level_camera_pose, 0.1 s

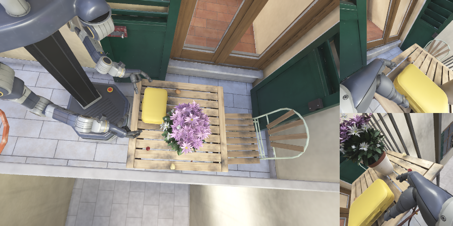R -78 913 238, 65 46 61, 58 22 -78, 96, tips 15 -12 123, 24 105 124, 6 106 125, -10 40 66, -21 39 60. L -36 917 461, 57 57 -59, -60 -20 -77, 96, tips 15 12 123, 24 -106 124, 6 -106 125, -10 -40 66, -21 -39 60. Camera 1710, 12 94 31, 99 -13 0
R480728310565546561558522422096t500500500i500500500m500500500r500500500l500500500 L491729365557557441440480423096t500500500i500500500m500500500r500500500l500500500

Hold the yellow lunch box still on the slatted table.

R481728310m499500500 L489730366557557441441479423096
